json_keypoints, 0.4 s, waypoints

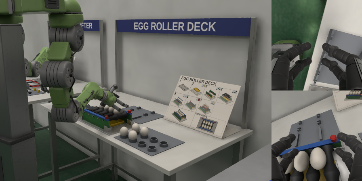R 543 -119 982, 88 -9 -47, -28 -89 -36, 85, tips 18 -51 147, 18 50 147, -18 50 147, -18 -50 147. L 517 474 988, 0 0 -100, 100 -5 0, 22, tips 18 18 147, 18 -19 147, -18 -19 147, -18 19 146. Base. Camera -735 -1071 1434, 81 54 -23, 55 -83 0
{"right": {"points": [437.6, -107.7, 1037.6, 558.1, -72.0, 1000.5, 528.2, -165.8, 962.9], "thumb": [18.4, -50.9, 146.6], "index": [18.4, 50.5, 146.8], "middle": [-18.4, 49.8, 146.6], "ring": [-18.4, -49.9, 146.8]}, "left": {"points": [517.5, 473.5, 1108.5, 538.0, 472.6, 988.4, 496.3, 474.6, 988.5], "thumb": [18.0, 18.4, 146.6], "index": [18.4, -19.4, 146.8], "middle": [-18.4, -18.5, 146.7], "ring": [-18.4, 18.7, 146.5]}, "base": [0.0, 0.0, 0.000]}

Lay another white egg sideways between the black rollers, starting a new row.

{"right": {"points": [436.7, -109.9, 1048.7, 557.5, -74.6, 1011.7, 527.2, -169.0, 974.5], "thumb": [18.4, -51.1, 146.6], "index": [18.4, 50.9, 146.8], "middle": [-18.4, 50.1, 146.3], "ring": [-18.4, -51.2, 147.0]}, "left": {"points": [517.7, 472.8, 1108.7, 538.1, 472.1, 988.6, 496.5, 474.1, 988.8], "thumb": [18.1, 18.7, 146.7], "index": [18.4, -19.4, 146.7], "middle": [-18.4, -17.9, 146.2], "ring": [-18.4, 18.4, 146.4]}, "base": [-0.4, -0.3, 0.000]}
